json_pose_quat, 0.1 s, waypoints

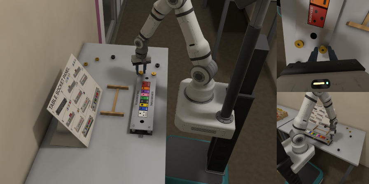R 417 -156 62, 0 0 -100, 90 43 0, 34. Base. Camera 179 1176 1145, 14 -72 -68, -98 -20 1
{"arm": {"position": [0.417, -0.156, 0.062], "rotation": [0.001, 0.533, 0.846, -0.001], "gripper": 0.034}, "base": [0.000, 0.000, 0.000]}

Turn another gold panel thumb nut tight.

{"arm": {"position": [0.418, -0.156, 0.062], "rotation": [0.000, 0.527, 0.850, 0.000]}}
